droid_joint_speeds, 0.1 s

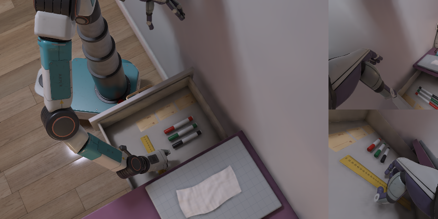R joints -6 50 -26 58 -51 29 77, 308 -457 621, 5 -2 -100, 83 56 3, 22, tips 16 19 106, 17 76 105, 6 36 87, -9 31 79, -18 32 70. L joints 2 30 -67 144 140 75 -90, 296 -33 976, 39 -51 -77, -92 -22 -32, 93, tips 15 10 122, 21 -103 119, 4 -105 123, -13 -106 119, -28 -102 98. Torso joints 486. Camera 371 -744 2108, -4 32 -95, 99 11 0

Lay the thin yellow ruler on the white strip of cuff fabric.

[0.11, -0.14, 0.01, -0.24, 0.00, 0.09, -0.15, 0.77, 0.000, 0.000, 0.000, 0.000, 0.000, 0.000, 0.000, 0.000, 0.000, 0.000, 0.000, 0.000, 0.000, 0.000, 0.000, 0.00, 0.00, 0.00, 0.00, 0.00, 0.00, 0.00, 0.00, 0.000, 0.000, 0.000, 0.000, 0.000, 0.000, 0.000, 0.000, 0.000, 0.000, 0.000, 0.000, 0.000, 0.000, 0.000, 0.000]
